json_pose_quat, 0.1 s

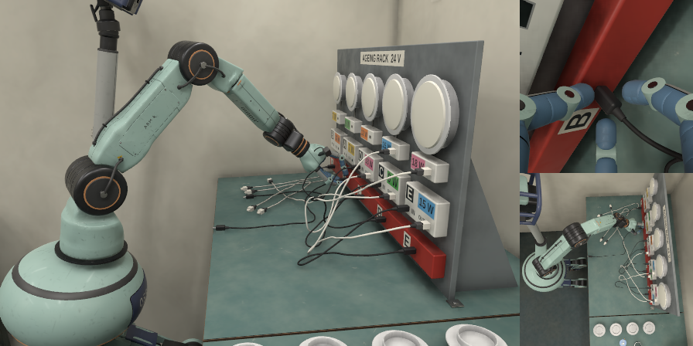R 627 260 868, 77 -2 -63, -63 2 -77, 28, tips 0 -20 145, 20 11 146, -21 12 147. Base. Camera 294 -921 1252, 6 96 -29, 100 -8 -4
{"arm": {"position": [0.627, 0.260, 0.868], "rotation": [0.300, -0.630, 0.648, -0.305], "gripper": 0.028, "thumb": [0.000, -0.020, 0.145], "index": [0.020, 0.011, 0.146], "middle": [-0.021, 0.012, 0.147]}, "base": [0.000, 0.000, 0.000]}

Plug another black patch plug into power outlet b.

{"arm": {"position": [0.628, 0.259, 0.870], "rotation": [0.301, -0.629, 0.648, -0.306], "gripper": 0.031, "thumb": [0.000, -0.025, 0.148], "index": [0.017, 0.010, 0.146], "middle": [-0.018, 0.010, 0.147]}}
